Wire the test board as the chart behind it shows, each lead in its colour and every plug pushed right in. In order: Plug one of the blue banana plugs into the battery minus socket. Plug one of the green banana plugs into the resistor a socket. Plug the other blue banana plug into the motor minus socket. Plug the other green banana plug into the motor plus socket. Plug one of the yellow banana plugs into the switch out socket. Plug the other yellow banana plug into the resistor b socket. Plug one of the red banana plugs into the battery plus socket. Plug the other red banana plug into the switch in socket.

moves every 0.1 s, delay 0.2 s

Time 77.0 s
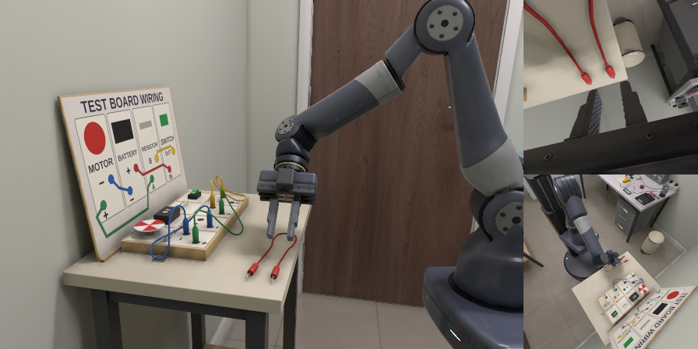C515 R508575416482569430597500476026e581480437

hold
R500502497
R498508490
R497513485
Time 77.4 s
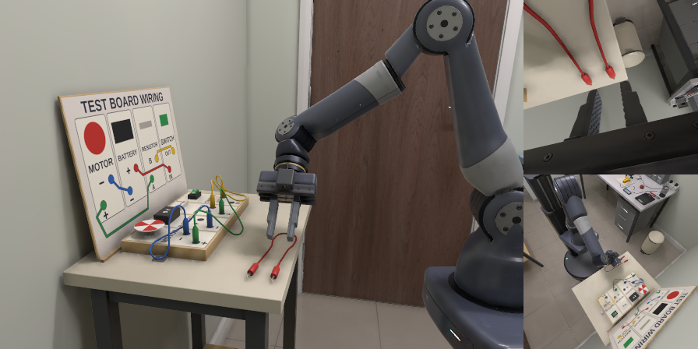C515 R508575416482569430597500475026e581480437

R497514484
R498514485
R498515486
R498513491
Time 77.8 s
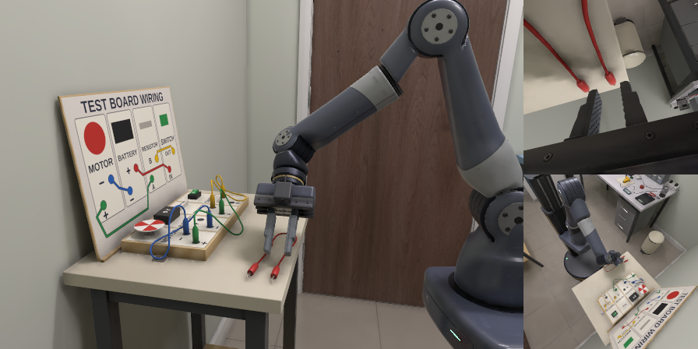C515 R507580410482569430597500476026e578482436

R499509494
R500504497
hold
hold
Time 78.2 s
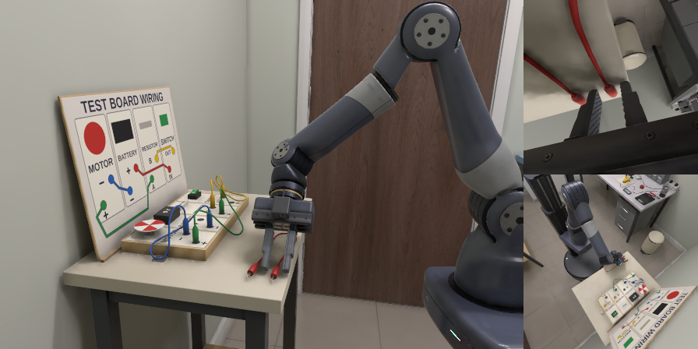C515 R506585406482569430597500476026e574484435

R500500501500500500474
hold
hold
hold
hold
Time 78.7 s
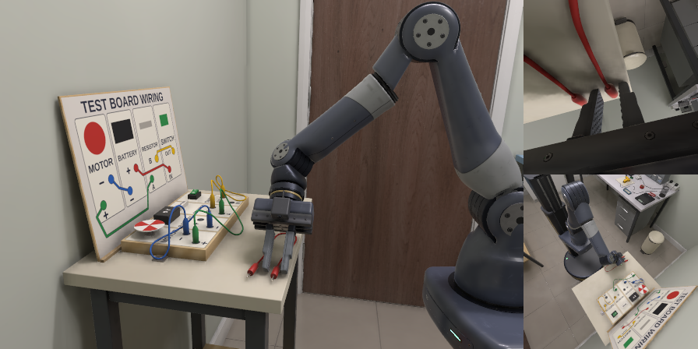C515 R505586406482569430597500476017e574484435

hold
R501498500
R499491502
R497482504501499502500
R496473507503496508500
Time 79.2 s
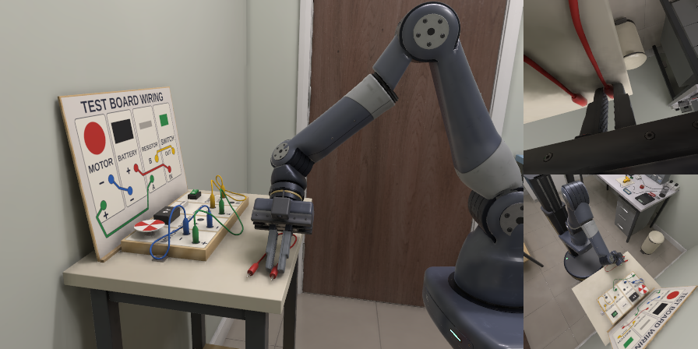C515 R506585406482569430597500476010e574484435

R495469508506493514500
R494468509509490519500
R493471509511488522500
R492473512513487523500
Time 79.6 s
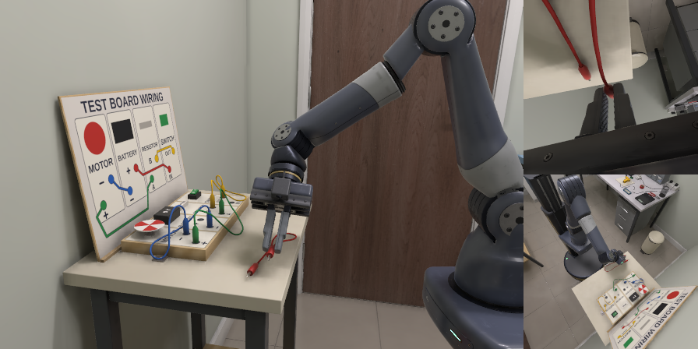C515 R504575409478571432598512482010e581480434

R491476514514488523500
R488479518515488522500
R487483520516488521500
R486488522517488520500
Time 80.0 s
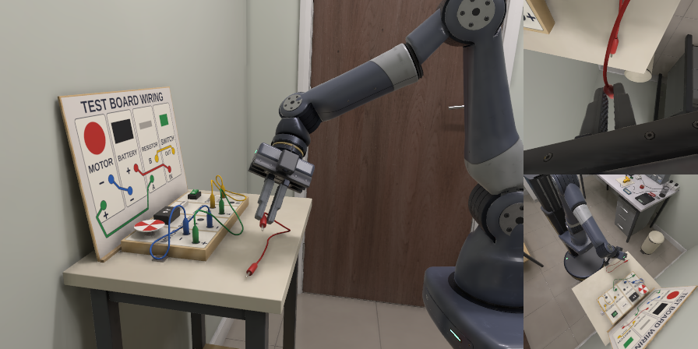C515 R500563414466574442589545505010e591476431

R485492523518488519500
R484495525520488518500
R484497526521489517500
R484499526522489516500
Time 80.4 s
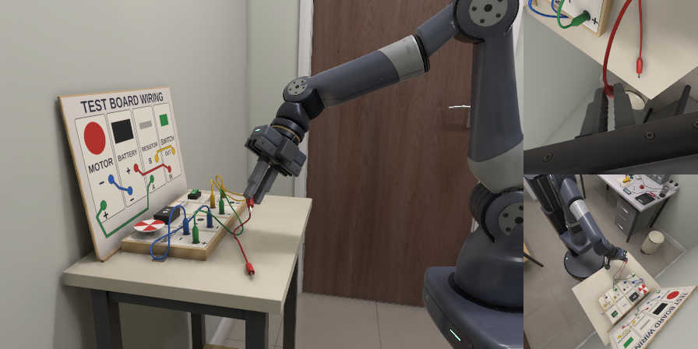C515 R494557423453575453569564535010e595475431

R483500526523488515500
R483501526523488513500
R483502527524488512500
R483503527525488510500
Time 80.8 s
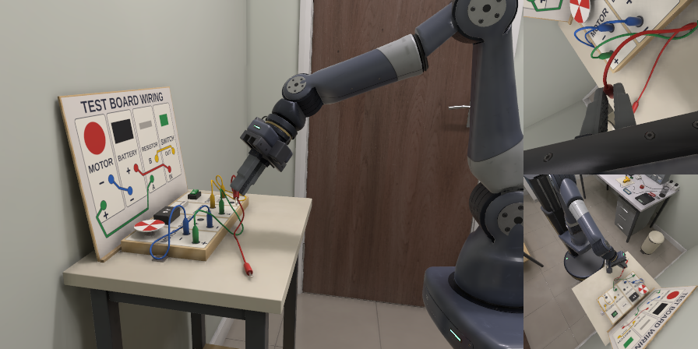C515 R487557434442576469544561566010e594475432

R482504526525488509500
R480506525526487507500
R480510524525488506500
R479515521522489505500
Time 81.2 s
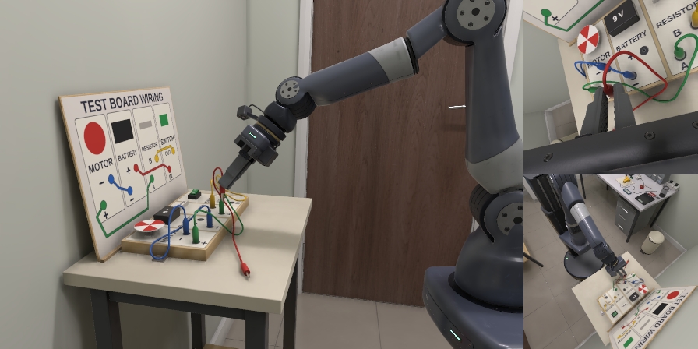C515 R479558446435574486522536591010e590477433

R479519517518491503500
R483518511511494501500
R489513506504498501500
R494507503
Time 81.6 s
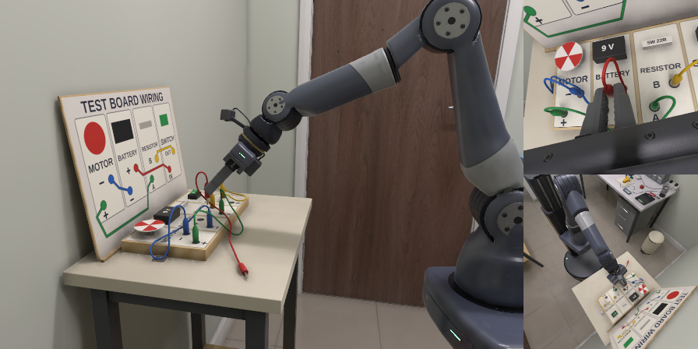C515 R470564455431573500504504600010e581480435

hold
R501499500
hold
R501500500
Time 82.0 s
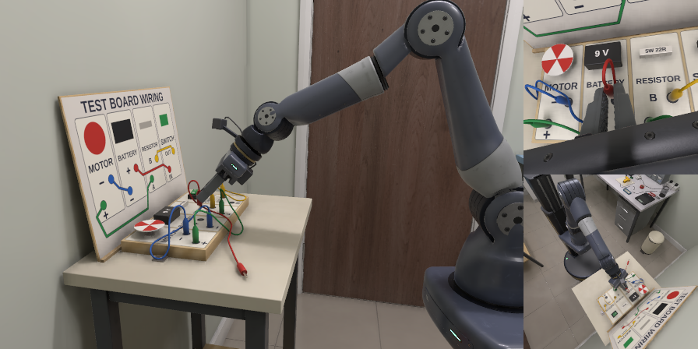C515 R466568457431572501502500600010e577482437

R501503499
R501506498
R501507498
R501507499
